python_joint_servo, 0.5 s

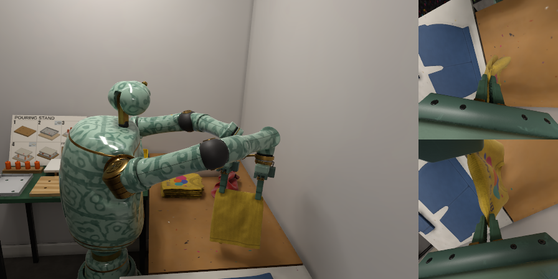R joints 128 28 -120 75 -107 120 -153, 549 -253 288, -12 -21 -97, 47 85 -25, 7. L joints 114 -16 -89 58 148 -102 75, 433 -185 286, -15 -22 -96, 50 83 -27, 6. Torso joints 299. Base. Camera 78 -1229 878, 25 91 -34, 97 -24 7
right.servo_j([2.242, 0.488, -2.095, 1.304, -1.866, 2.086, -2.673])
right.gripper.move(0.007)
left.servo_j([1.988, -0.274, -1.558, 1.006, 2.577, -1.783, 1.302])
left.gripper.move(0.006)
torso.move(0.299)
base.move(0.000, 0.000, 0.000)

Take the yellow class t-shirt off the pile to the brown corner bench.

right.servo_j([2.246, 0.471, -2.153, 1.347, -1.912, 2.042, -2.840])
right.gripper.move(0.008)
left.servo_j([1.965, -0.328, -1.584, 1.000, 2.484, -1.590, 1.464])
left.gripper.move(0.005)
